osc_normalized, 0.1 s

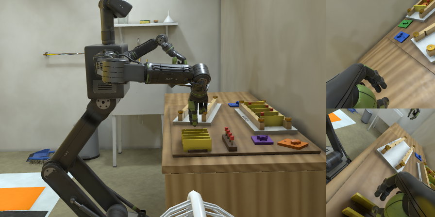R 399 -382 86, 1 0 -100, -2 100 0, 17, tips 15 31 125, 24 63 125, 6 63 125, -10 40 66, -22 39 60. L 367 462 185, 0 0 -100, -100 8 0, 16, tips 15 -31 124, 24 -62 125, 6 -62 125, -10 -40 66, -21 -39 59. Base. Camera 310 -1806 445, -2 98 -21, 100 2 -3

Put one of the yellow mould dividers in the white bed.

[-0.002, -0.001, -0.038, 0.000, 0.000, 0.000, 0.64, 0.000, 0.000, 0.000, 0.000, 0.000, 0.000, 0.000, 0.000, 0.000, 0.000, 0.000, 0.000, 0.000, 0.000, 0.000, 0.000, 0.000, 0.000, 0.000, 0.000, 0.000, 0.67, 0.000, 0.000, 0.000, 0.000, 0.000, 0.000, 0.000, 0.000, 0.000, 0.000, 0.000, 0.000, 0.000, 0.000, 0.000, 0.000, 0.000, 0.000]
